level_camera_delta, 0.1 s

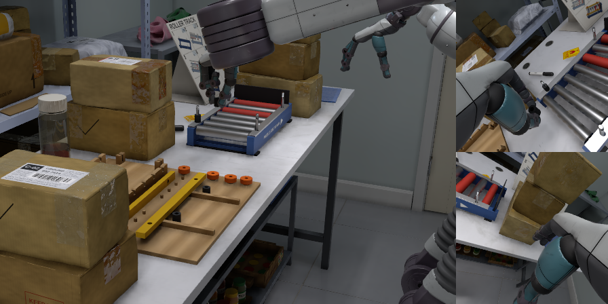R 447 450 2032, 0 100 0, -80 0 60, 119, tips 21 -14 152, 30 130 154, 6 130 155. L -17 462 1679, -3 100 3, 76 4 -64, 4, tips 22 -41 153, 24 -74 155, 9 -56 79. Base. Camera 617, 1 34 94, 100 -3 0

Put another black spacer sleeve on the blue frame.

R500500500500500500500t500500500i500500500m500500500 L505500560500491501496t501492498i501508498m500500501 B500500500
